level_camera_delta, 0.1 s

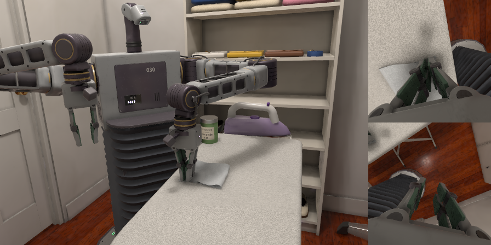R -278 239 730, 0 100 1, -92 0 -40, 30. L -6 383 774, 1 100 1, -93 0 37, 6. Camera 1283, -1 28 96, 100 4 0

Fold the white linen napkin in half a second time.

R508500508500500500503 L500489500500499500502
